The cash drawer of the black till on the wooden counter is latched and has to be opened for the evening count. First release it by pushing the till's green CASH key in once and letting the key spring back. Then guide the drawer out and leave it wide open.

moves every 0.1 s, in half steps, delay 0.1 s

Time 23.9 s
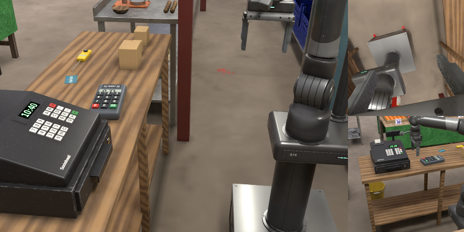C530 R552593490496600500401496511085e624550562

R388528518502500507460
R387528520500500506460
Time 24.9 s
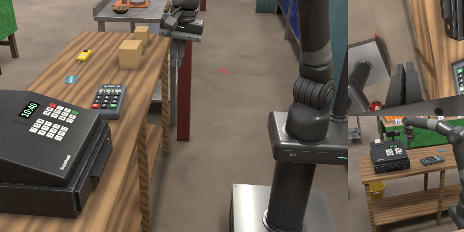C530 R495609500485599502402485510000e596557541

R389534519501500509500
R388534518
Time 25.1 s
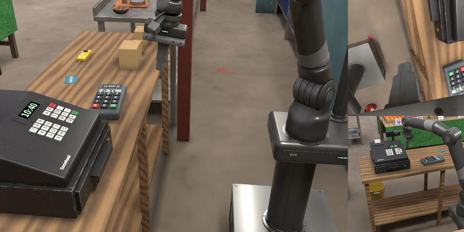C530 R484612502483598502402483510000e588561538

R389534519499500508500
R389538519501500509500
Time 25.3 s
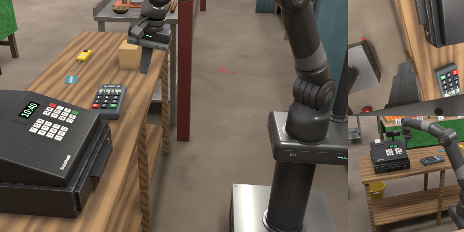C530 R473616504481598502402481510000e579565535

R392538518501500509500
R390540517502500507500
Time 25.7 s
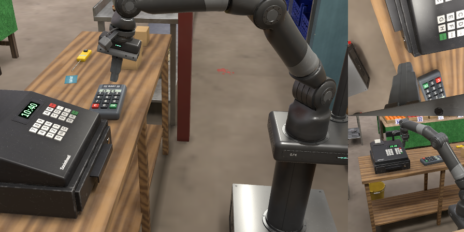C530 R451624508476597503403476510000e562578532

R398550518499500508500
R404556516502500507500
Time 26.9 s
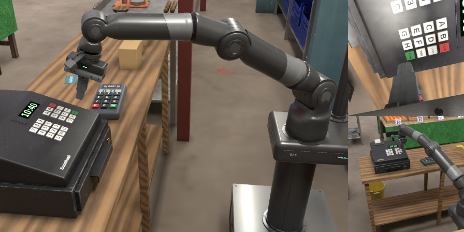C530 R429639512470595503405470510000e543599533

R479554515
R480554512
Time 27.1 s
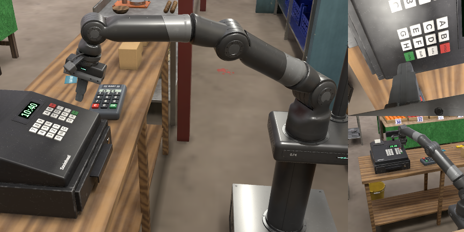C530 R427643513470595503405470510000e541601534

R484546509
R488534504
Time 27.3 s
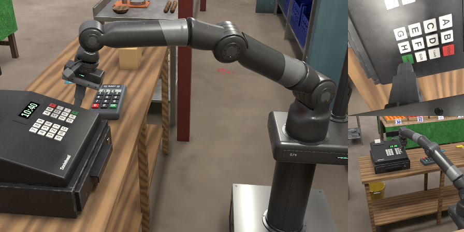C530 R425649514470595503405470510000e540603534

R491528501
R494524500
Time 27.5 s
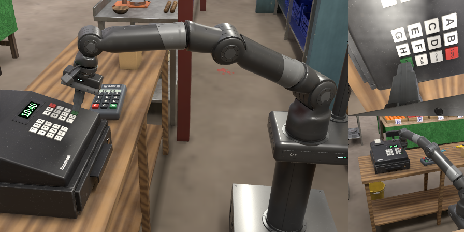C530 R424652515470595503405470510000e539604534

R496514500
hold
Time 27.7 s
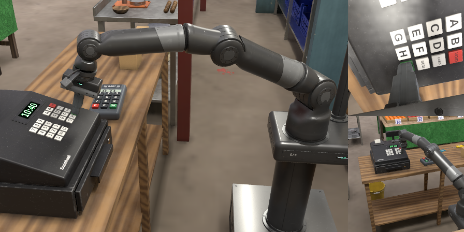C530 R423653515470595503405470510000e539604534

hold
hold
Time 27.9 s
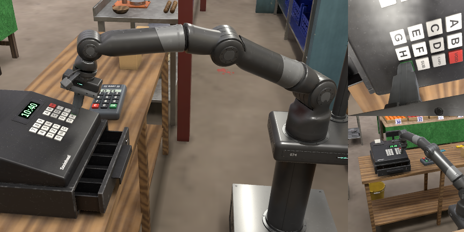C530 R423653515470595503405470510000e539604534

hold
hold
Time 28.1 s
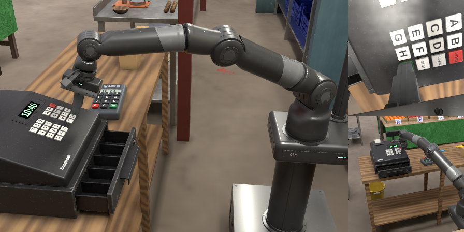C530 R423653515470595503405470510000e539604534

R506494496499500497500
R519480490500500494500
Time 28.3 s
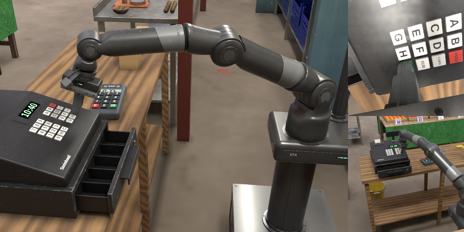C530 R423653515470595503405470510000e539604534

R543468472499500491500
R566466453499500487540
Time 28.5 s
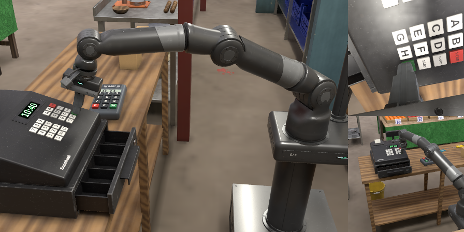C530 R426651513473596503404473510000e541602533

R582480438498500484540
R587498431500500485540
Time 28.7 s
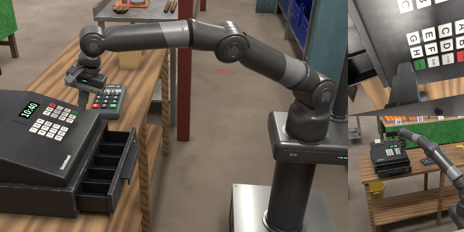C530 R433648508477597502403477510000e545597531

R589512426499500487540
R586522424500500485540
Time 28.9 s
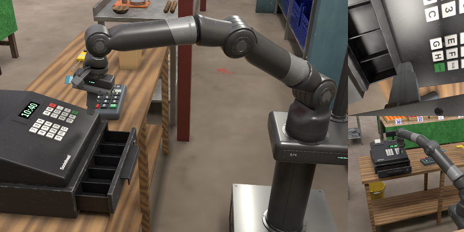C530 R442648501482598502402482510003e551592527

R582534429498500484540
R577544429498500484540
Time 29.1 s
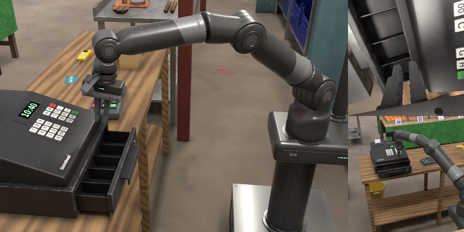C530 R450651493487599502401487510021e554589524

R572556438498500484540
R560564446500500485534
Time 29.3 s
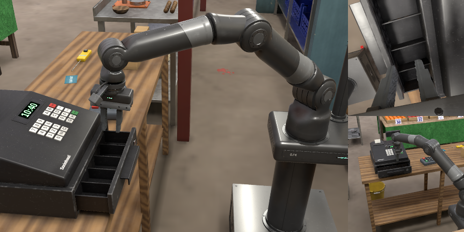C530 R458656486492600501401492510039e557588522

R539556466498500488500
R523544481499500491500
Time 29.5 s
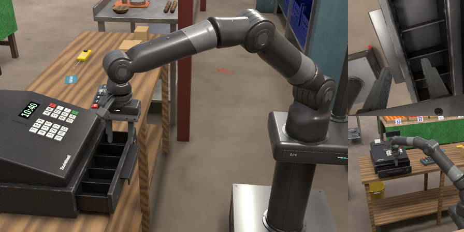C530 R464663481497600501401497510057e557589520

R509526495
hold
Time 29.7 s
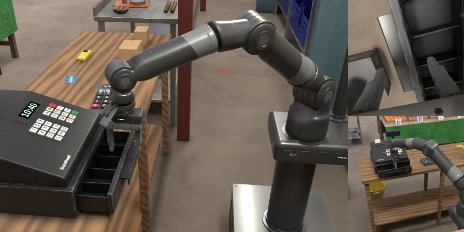C530 R466667480500600500401500510068e557590519

hold
hold
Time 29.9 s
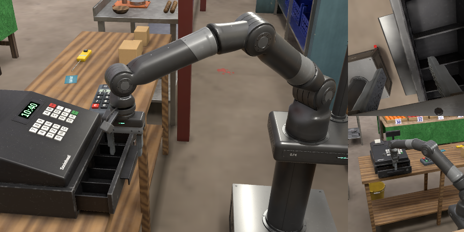C530 R466667480500600500401500510068e557590519

hold
R502518501
R503536499
R503548499
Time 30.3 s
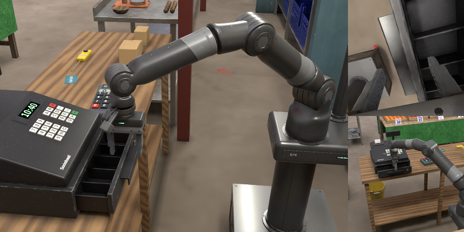C530 R466670480500600500401500510068e557590519

R502544501500500500460
R502536501500500500460
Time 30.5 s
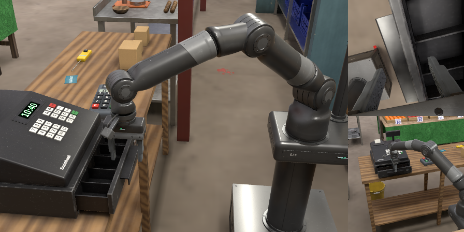C530 R466674480500600500401500510068e556591518

R502524501500500500460
hold
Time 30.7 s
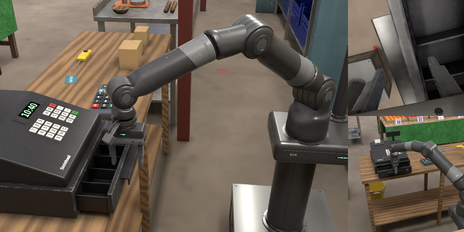C530 R466678480500600500401500510066e556592518

R500502500500500500464
hold
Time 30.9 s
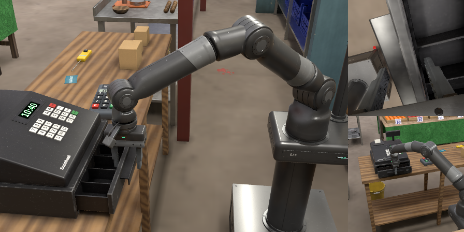C530 R467679480500600500401500510048e556592518

hold
hold
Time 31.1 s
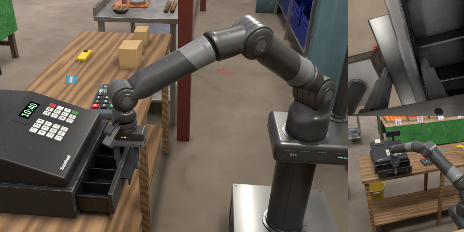C530 R466679480500600500401500510044e556592518

hold
R516500498
R538500496
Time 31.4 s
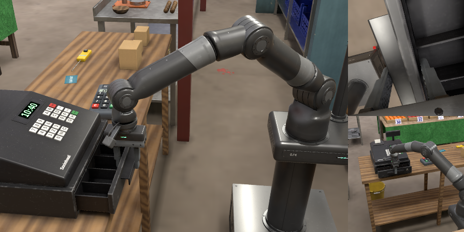C530 R467679480500600500401500510044e556591518

R568500492
R590500490
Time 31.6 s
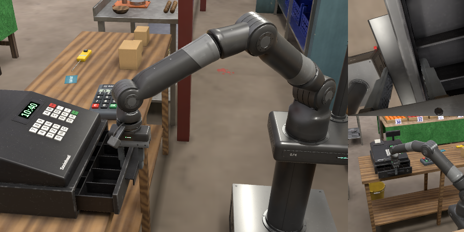C530 R473679479499600500401499511044e560587518

R603500489
R610500489
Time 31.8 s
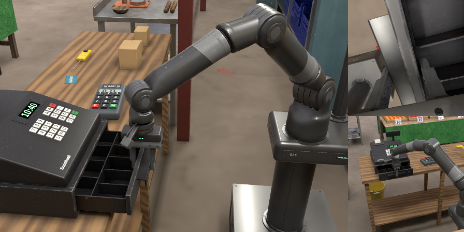C530 R483679478499600500401499511044e567580519

R610500489
R610502489
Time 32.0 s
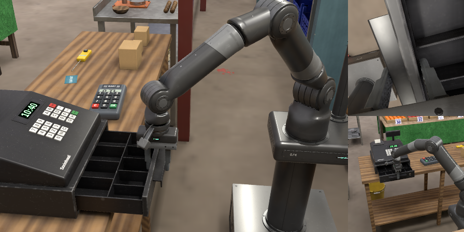C530 R494679477499600500401499511044e575575520

R603502489
R594502490
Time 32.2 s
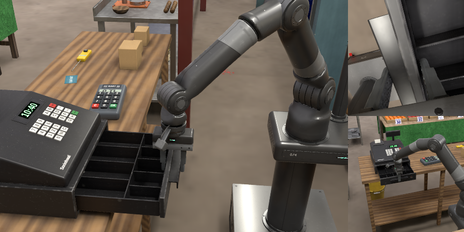C530 R505679476499600500401499511044e581570521

R580502493
R564502495
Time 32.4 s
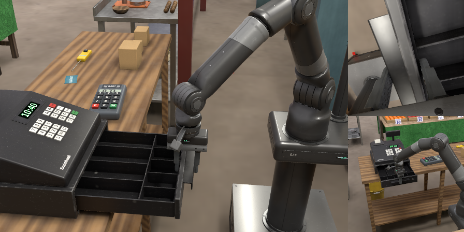C530 R513679475499600500401499510044e586567522

R545502496
R529502498
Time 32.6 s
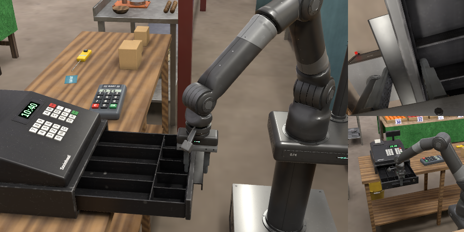C530 R518678474499600500401499510044e589565523

hold
R506502500
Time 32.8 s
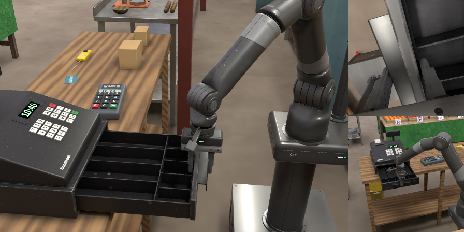C530 R519678474499600500401499510044e589565524

hold
hold
R506502500501500498524
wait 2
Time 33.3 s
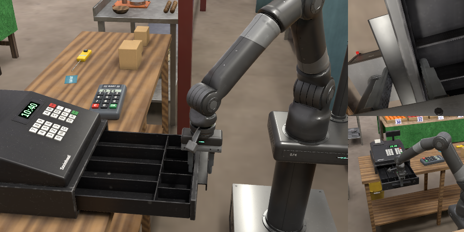C530 R519678474499600500401499510044e589565524

hold
hold
